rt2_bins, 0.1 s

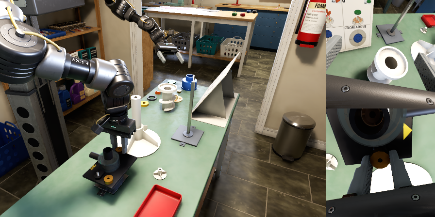R 429 -325 844, 0 0 -100, -98 20 0, 27. L 549 246 985, 53 -74 -41, -76 -63 17, 110. Base. Camera 649 -891 1356, -11 86 -51, 99 14 2

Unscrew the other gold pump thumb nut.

0 127 127 128 128 128 170 218 128 128 128 128 128 128 0 128 128 128
